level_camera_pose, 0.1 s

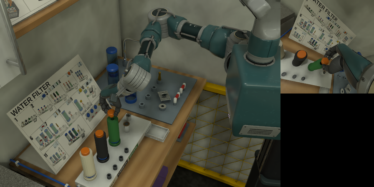R -121 759 816, -3 100 2, -83 -3 55, 22, tips 16 27 125, 24 64 126, 6 64 125, -10 42 56, -22 42 51. Base. Camera 962, -1 64 77, 100 2 0
R470690454497600502417497555022t500500500i500500500m500500500r500500500l500500500 B500500500

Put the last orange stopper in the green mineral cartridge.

R470690454497600501417497556008t502515496i498490497m500494498l500500501
